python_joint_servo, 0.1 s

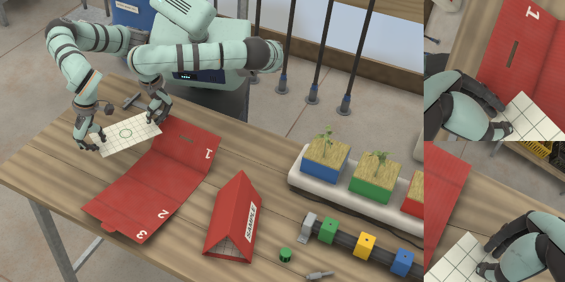R joints 146 60 -106 76 -103 114 -131, 624 -181 109, -32 34 -88, 60 -65 -47, 16, tips 13 26 104, 18 53 105, 3 56 106. L joints 149 32 -91 77 -89 120 -15, 511 -59 109, 32 -37 -87, 59 -64 49, 15, tips 13 -26 104, 18 -52 105, 3 -55 106. Torso joints 66. Base. Camera 1457 278 1027, -69 -12 -71, -17 98 0
right.servo_j([2.550, 1.054, -1.850, 1.318, -1.794, 1.984, -2.284])
right.gripper.move(0.016)
right.move_thumb(0.013, 0.026, 0.104)
right.move_index(0.018, 0.053, 0.105)
right.move_middle(0.003, 0.056, 0.106)
left.servo_j([2.599, 0.566, -1.585, 1.341, -1.560, 2.095, -0.257])
left.gripper.move(0.015)
left.move_thumb(0.013, -0.026, 0.104)
left.move_index(0.018, -0.052, 0.105)
left.move_middle(0.003, -0.055, 0.106)
torso.move(0.066)
base.move(0.000, 0.000, 0.000)

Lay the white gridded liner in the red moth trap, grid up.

right.servo_j([2.552, 1.033, -1.847, 1.327, -1.800, 2.011, -2.119])
right.gripper.move(0.001)
right.move_thumb(0.013, 0.026, 0.105)
right.move_index(0.018, 0.052, 0.105)
right.move_middle(0.004, 0.041, 0.100)
left.servo_j([2.594, 0.611, -1.628, 1.330, -1.592, 2.094, -0.471])
left.gripper.move(0.001)
left.move_thumb(0.013, -0.027, 0.104)
left.move_middle(0.004, -0.040, 0.100)
